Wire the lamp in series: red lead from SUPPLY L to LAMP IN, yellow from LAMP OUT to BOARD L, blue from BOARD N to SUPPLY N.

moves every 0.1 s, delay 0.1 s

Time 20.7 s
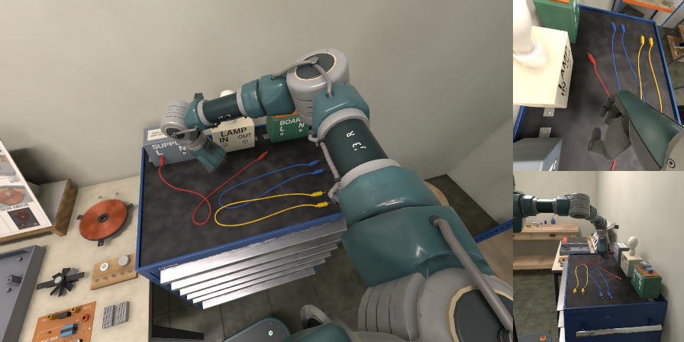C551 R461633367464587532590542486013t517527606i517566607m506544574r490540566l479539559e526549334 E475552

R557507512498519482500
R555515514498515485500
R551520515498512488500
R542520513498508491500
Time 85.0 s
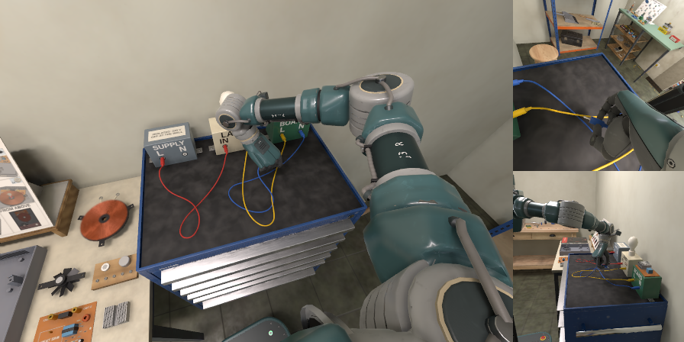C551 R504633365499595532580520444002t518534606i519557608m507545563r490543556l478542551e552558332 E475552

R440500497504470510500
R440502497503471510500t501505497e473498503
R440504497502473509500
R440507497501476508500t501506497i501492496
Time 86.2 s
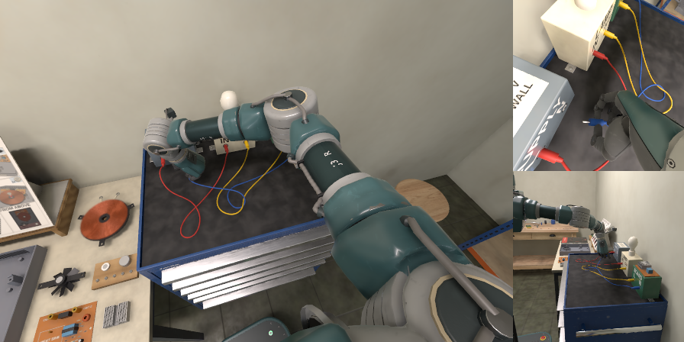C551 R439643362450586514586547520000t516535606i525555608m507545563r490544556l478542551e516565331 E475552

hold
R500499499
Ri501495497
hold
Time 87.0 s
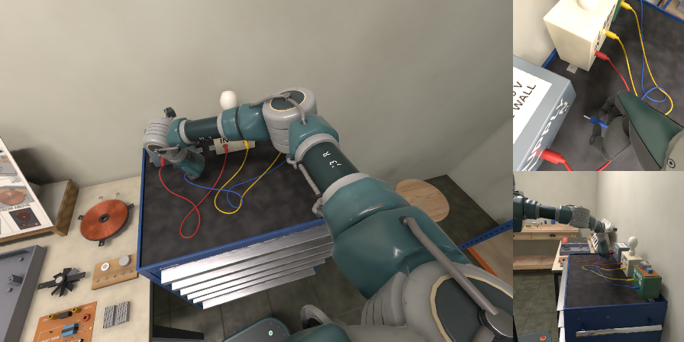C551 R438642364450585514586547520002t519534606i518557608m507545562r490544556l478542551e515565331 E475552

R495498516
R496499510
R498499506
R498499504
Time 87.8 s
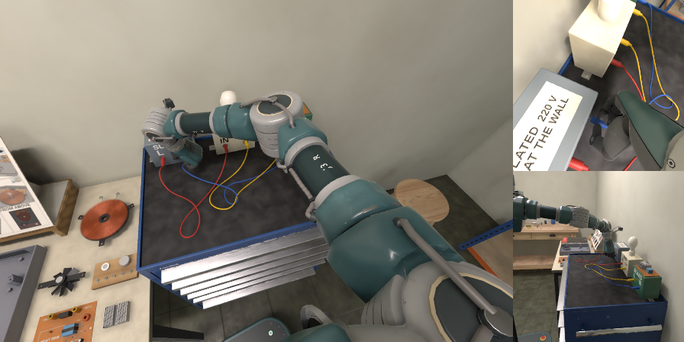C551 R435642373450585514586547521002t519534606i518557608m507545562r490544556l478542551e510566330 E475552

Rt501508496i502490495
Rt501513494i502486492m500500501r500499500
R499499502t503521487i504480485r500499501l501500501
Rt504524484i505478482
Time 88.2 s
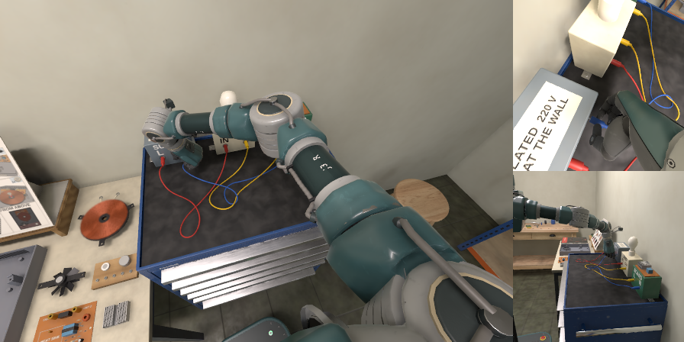C551 R435642374450585514586547521001t518535606i519556608m507545562r490543556l478542551e510566330 E475552

R498498503t504524484i506476482
R498498504r500501499l500500499
R498498506i506476482
R497498507
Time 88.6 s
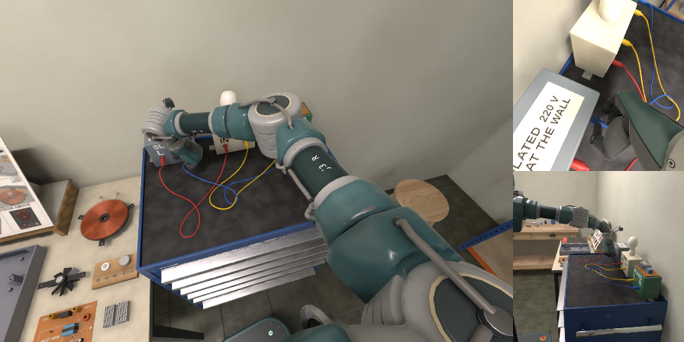C551 R435642374450585514586547521000t518536605i518557608m507545563r490543557l478542552e509566330 E475552

R497497508
R496497510
R496497512
R496497513
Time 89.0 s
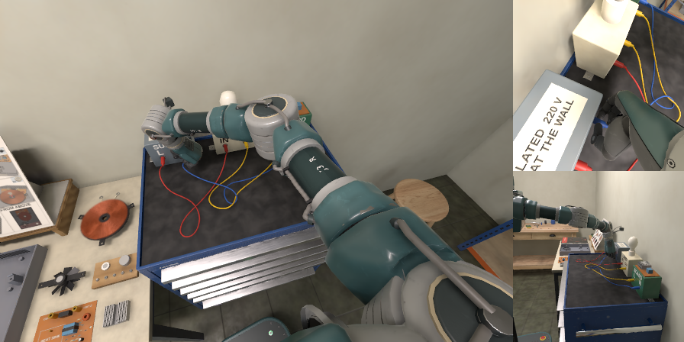C551 R434642376450586514586547520000t517536605i518557608m507545563r490543556l478542551e507567330 E475552

hold
hold
hold
R498497501t505521486i505477483
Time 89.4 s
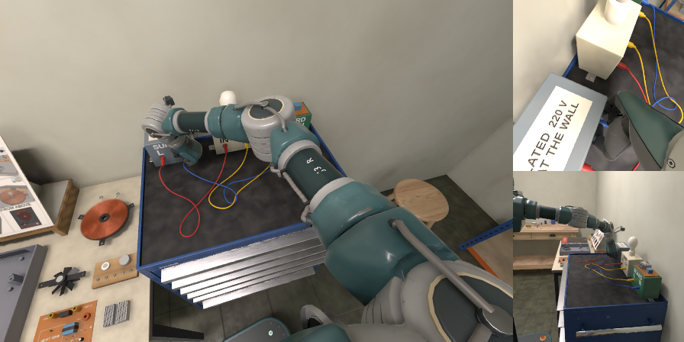C551 R434642378450586514586547520000t516537605i518557608m507545563r490543556l478542551e506567329 E475552

R499497497t502510495i502488494
R499496497t499500500i500499500
R500496497t500499500i500501500
R501494495t500498499i500501499
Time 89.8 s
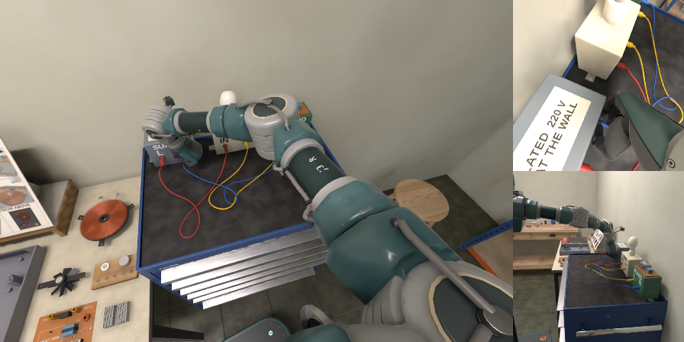C551 R434642376450585515586547520000t515536606i518558609m507545563r490543556l478542551e507567329 E475552

R503492493t500498500i500501499
R507488491t500496500i500502499
R510484488t501493502i500507498m500499505r500498503l500499504
R513475480t501495501i499506499m500498507r500499503l500499503
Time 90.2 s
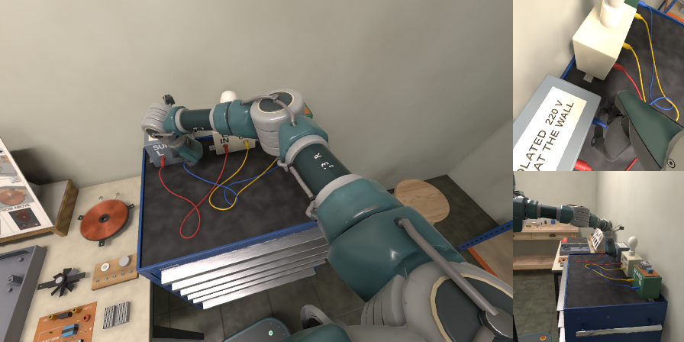C551 R436639374450585515586547521005t515533605i518561609m507545563r490543556l478542551e511565330 E475552

R515467472t502497501m500499507r500498506l501498505
R514461467m499500506r500499503l500500503
R511461465i500499500l500500503
R509461464m500500503r500500502l500500503
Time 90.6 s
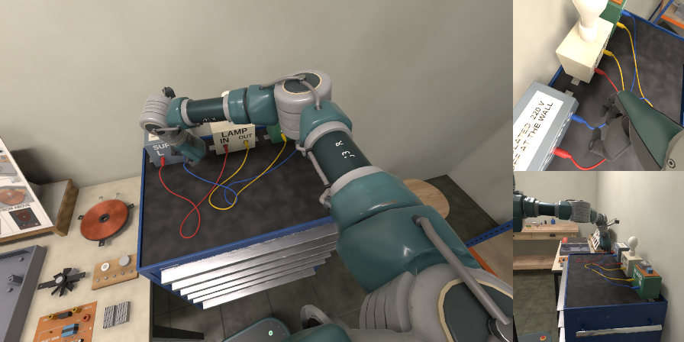C551 R442627365450585515586547521012t517528607i517567608m507543571r490541561l478540556e521557333 E475552

R508462466l500500502
R507468471r500500502l501500501
R505477478r500500502l501500501
R503488488
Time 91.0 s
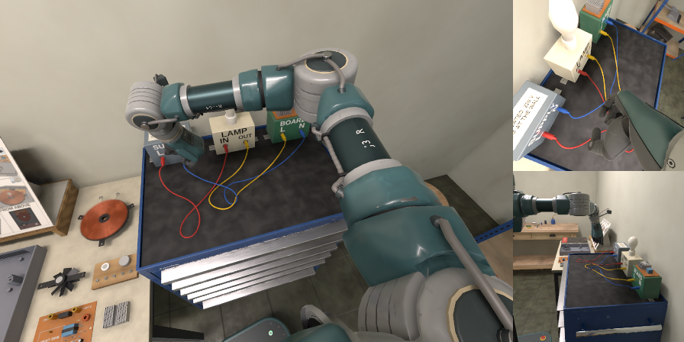C551 R445612352450585515586547521012t517528607i517566608m507543574r490541563l478540558e527549334 E475552

Rr500500502l500499501
Rr500499501
Rr500499501
hold
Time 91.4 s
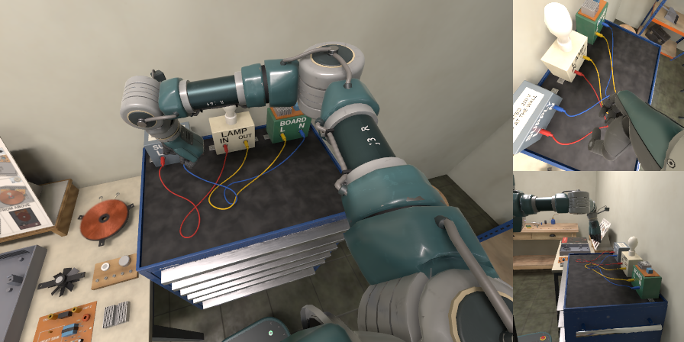C551 R446609350450585515586547521012t517528607i517566608m507543574r490541566l478539560e528547334 E475552

hold
R499499497
hold
hold
hold
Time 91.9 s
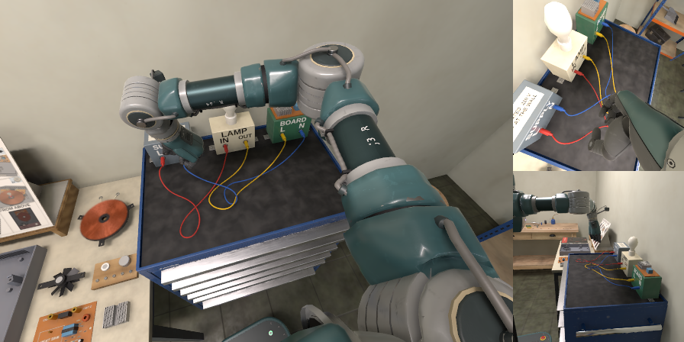C551 R446609349450585515586547521012t517528607i517566608m507543574r490540566l478539560e528547334 E475552

hold
hold
hold
hold
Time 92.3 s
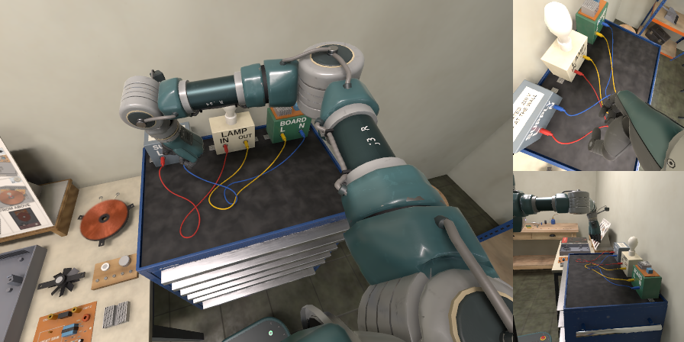C551 R446609349450585515586547521012t517528607i517566608m507543574r490540566l478539560e528547334 E475552

hold
hold
hold
hold
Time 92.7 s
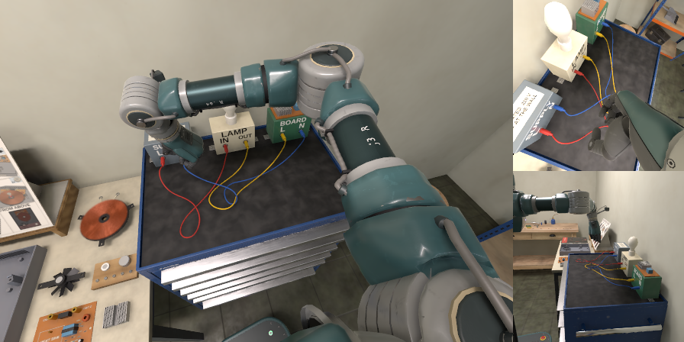C551 R446609349450585515586547521012t517528607i517566608m507543574r490540566l478539560e528547334 E475552

done
